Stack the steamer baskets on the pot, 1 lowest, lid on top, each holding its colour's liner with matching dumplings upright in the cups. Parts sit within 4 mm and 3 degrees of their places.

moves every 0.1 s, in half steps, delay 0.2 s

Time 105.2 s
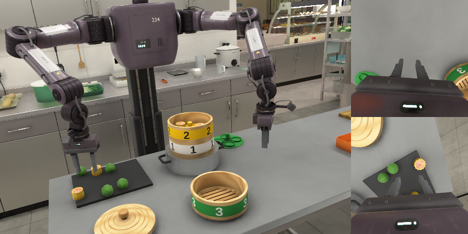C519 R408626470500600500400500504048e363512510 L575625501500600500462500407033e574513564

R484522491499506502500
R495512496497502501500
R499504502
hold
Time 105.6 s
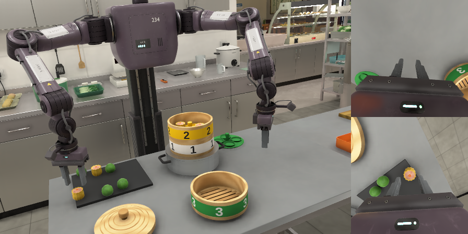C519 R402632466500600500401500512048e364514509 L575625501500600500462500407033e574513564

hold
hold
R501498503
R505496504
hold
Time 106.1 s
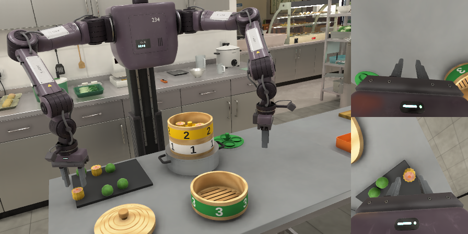C519 R402633466500600500401500512048e364515509 L575625502500600500462500407033e574513564

hold
hold
R501512503
R501526503
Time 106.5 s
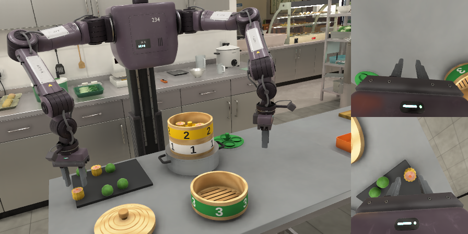C519 R403632466500600500401500512048e364515509 L575625502500600500462500407033e574513564

R499532504
R499530504
R499528504
R501522503
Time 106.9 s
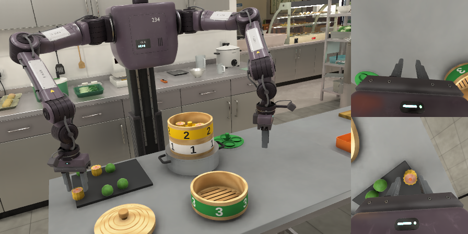C519 R402639466500600500401500512048e367518508 L575625501500600500462500407033e574513564

R499512502
hold
hold
R501498504500500500485
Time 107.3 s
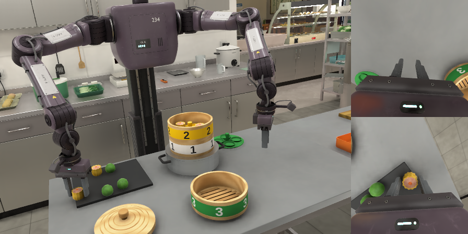C519 R403643466500600500401500512048e368519507 L575625502500600500462500407033e574513564

hold
hold
hold
hold
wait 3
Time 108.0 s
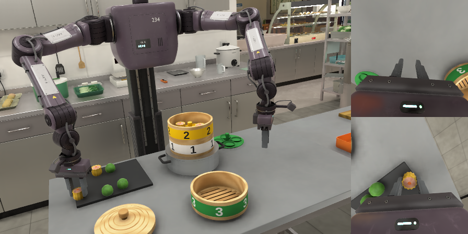C519 R403643466500600500401500512036e368519507 L575625502500600500462500407033e574513564

hold
hold
R499494502
R499484502
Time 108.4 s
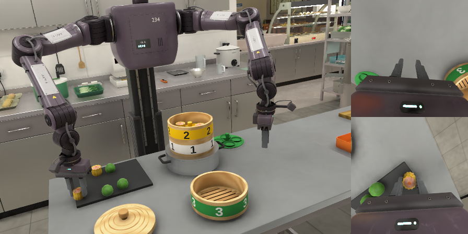C519 R403643466500600500401500512034e368519507 L575625502500600500462500407033e574513564

R503470503
R508454507
R512444508500502500500e491474503
R515450511
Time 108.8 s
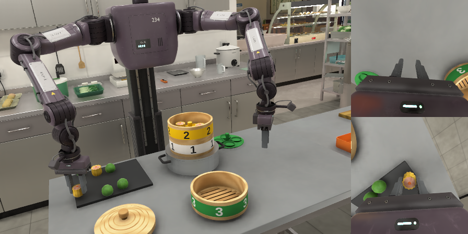C519 R403638466500600500401500512034e367518508 L575625501500600500462500407033e574513564

R515464511
R512478510
R504488506
R503494505
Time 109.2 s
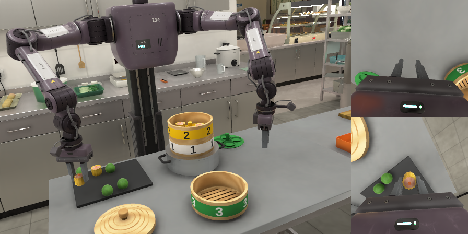C519 R406629468500600500401500513034e364513509 L575625502500600500462500407033e574513565

R501496503
hold
hold
R506482506
R517464514
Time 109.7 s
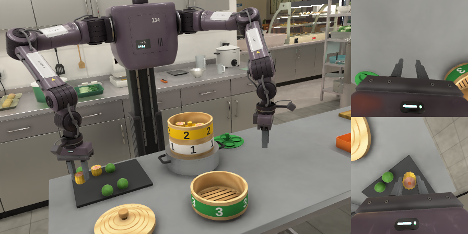C519 R406628468500600500401500513034e363513510 L575625502500600500462500407033e574513565

R534454524500502500500
R552452533500504500500
R568450543500504500500
R577450548500504500500
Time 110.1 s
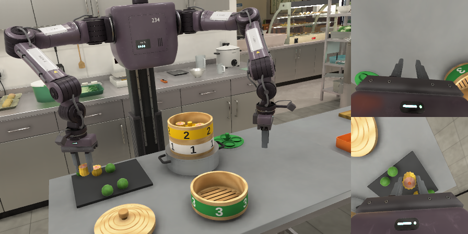C519 R412621472500600500401500514034e362511511 L575625502500600500462500407033e574513565

R582454551e537486470
R584458552500504500500
R584460552
R582460553502504501500
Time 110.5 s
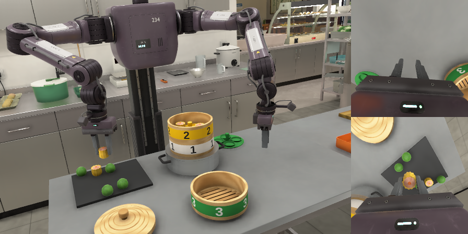C519 R432609483500600500402500517034e368508505 L575625502500600500462500407033e574513564

R582460553502504501500
R584462552500504500500e574482465
R584462552500504500500e582468467
R584460554500504500500e586462473
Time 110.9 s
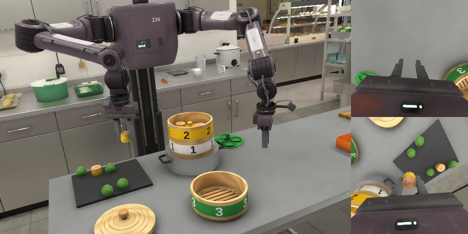C519 R448602493500600500402500520034e378507500 L575625502500600500462500407033e574513564

R582460553500504500500e592450481
R582460553500504500500e600440490
R582462551500504500500e597454498
R582462551501504498500e592460506
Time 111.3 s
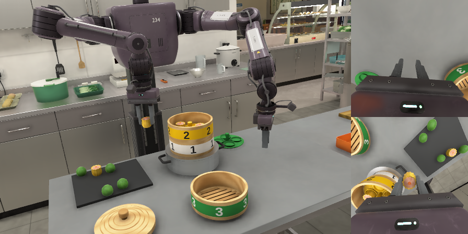C519 R467593504500600500403500523034e397498494 L575625502500600500462500407033e574513565

R582464551501504498500e591464512
R582468551500504500500e593474517
R584480554500504500500
R584496554501504498500
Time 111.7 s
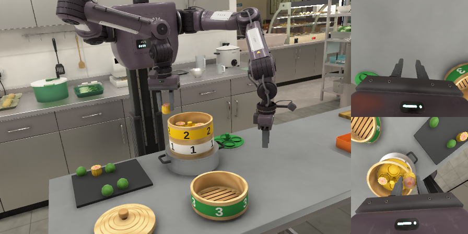C519 R486585515500600500403500526034e418488495 L576625502500600500462500407033e574513564

R577526550501504498500
R564552542500504500500
R541570528
R520574515
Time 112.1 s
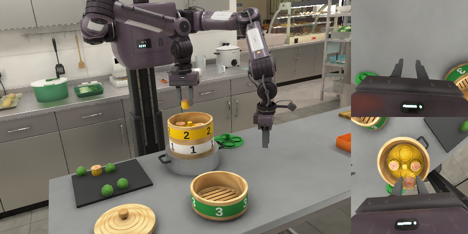C519 R505588527500600500404500529034e439489500 L576625502500600500462500407033e574513564

R506566506
R499554502
R496538501
R496526501
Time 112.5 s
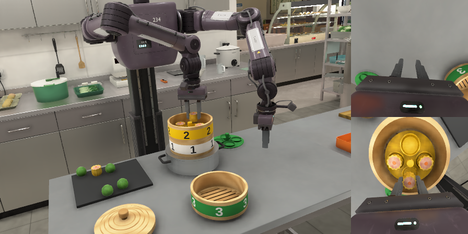C519 R510605529499600500404499529034e450501503 L575625502500600500462500407033e574513564

R497516501
R497510501501500498514
hold
hold
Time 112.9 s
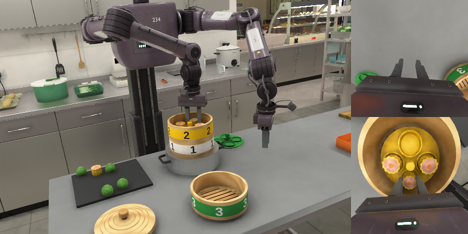C519 R510609529500600500404500529034e451504503 L576625502500600500462500407033e574513564

R497498501
hold
hold
hold
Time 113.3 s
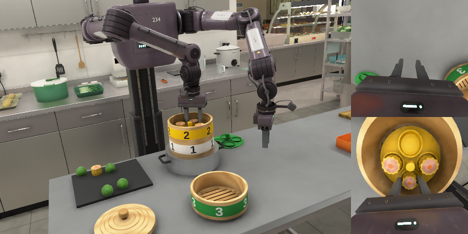C519 R510610529500600500404500529048e450504503 L576625502500600500462500407033e574513564

hold
hold
R496498501
R494500500
R494500500
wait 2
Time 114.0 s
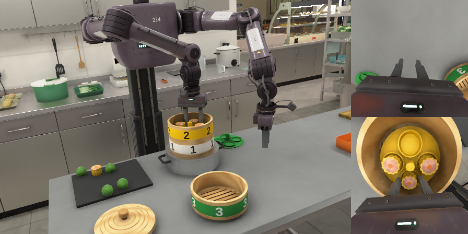C519 R509610529500600500404500529048e450504503 L576625502500600500462500407033e574513564

R497480501
R496458501
R485440493500502500500
R469432484
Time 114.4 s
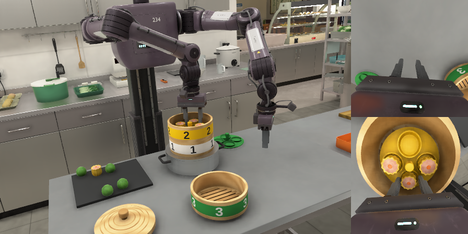C519 R509607529500600500404500529048e449502502 L576625502500600500462500407033e574513564

R446440464500504500500
R424456448500508500500
R410474446500510500500
R405486449500510500500
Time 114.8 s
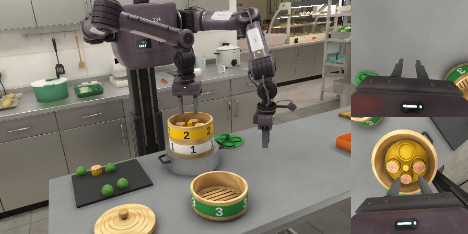C519 R503595525500600500405500531048e440496499 L576625502500600500462500407033e574513564

R403496456499508502500e406488487
R399502468499508502500
R395504481500510500500
R392508495500510500500
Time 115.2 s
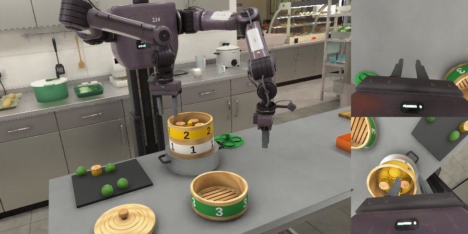C519 R480591512500600500408500539048e412492494 L575625502500600500462500407033e574513565

R393512508500510500500
R394520517499510502500e403512520
R401532527499508502500e415518523
R409544534500508500500e422530528
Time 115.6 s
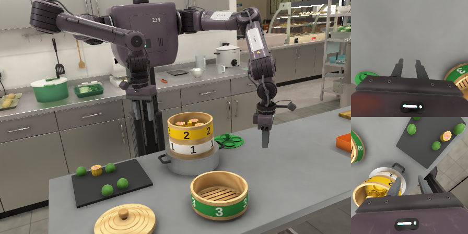C519 R456594512501600500411501546048e388494497 L575625502500600500462500407033e574513565

R422560534502508501500e428550527
R434572529500506500500e436572528
R453580523499504502500e457574522
R468578515e474566517
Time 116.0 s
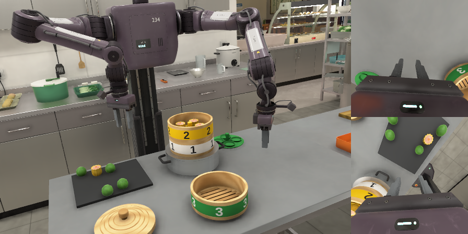C519 R437605519501600500414500551048e371506504 L575625502500600500462500407033e574514565

R482566509500502500500e491544510
R494550504
R499530502
R499516504
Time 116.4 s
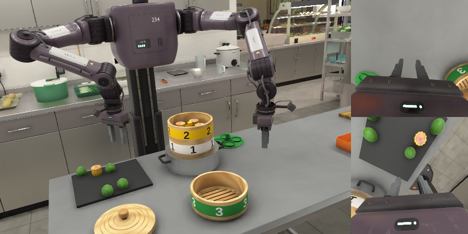C519 R431620521500600501415500553048e367515506 L575625502500600500462500407033e574514564

R499506502
hold
hold
hold
